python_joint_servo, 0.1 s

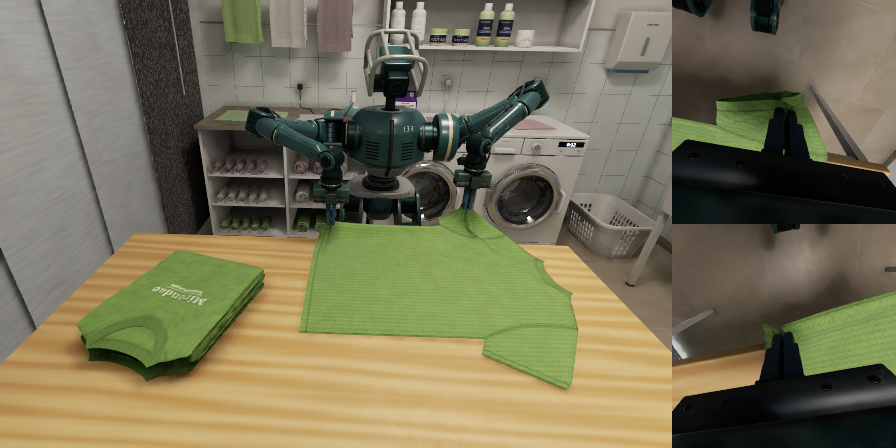R joints 116 48 -118 114 -77 76 -120, 414 -204 48, 0 0 -100, 0 100 0, 2. L joints -22 128 22 136 112 -62 55, 316 257 72, 2 0 -100, 0 100 0, 4. Torso joints 259. Base. Camera 1530 -165 621, -89 -2 -46, -3 100 2
right.servo_j([2.027, 0.844, -2.052, 1.996, -1.351, 1.334, -2.092])
right.gripper.move(0.002)
left.servo_j([-0.383, 2.233, 0.392, 2.365, 1.963, -1.085, 0.958])
left.gripper.move(0.004)
torso.move(0.259)
base.move(0.000, 0.000, 0.000)

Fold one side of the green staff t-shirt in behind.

right.servo_j([2.027, 0.830, -2.038, 1.951, -1.304, 1.366, -2.128])
right.gripper.move(0.000)
left.servo_j([-0.387, 2.258, 0.433, 2.309, 2.040, -1.138, 0.911])
left.gripper.move(0.000)
